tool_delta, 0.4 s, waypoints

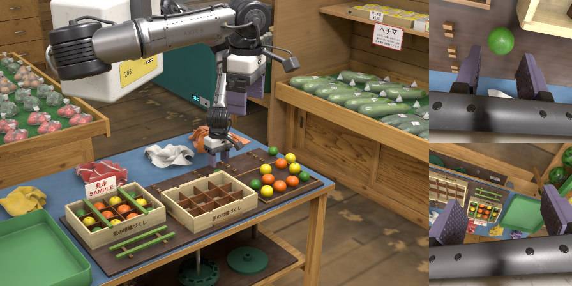R 64 411 1056, 0 100 0, -40 0 -92, 94. L 11 932 1777, 0 100 0, -80 0 -59, 46. Base. Camera 1019, 0 44 90, 100 0 0

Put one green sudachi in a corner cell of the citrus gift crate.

R500500500 L501500539500500500500 B500500500
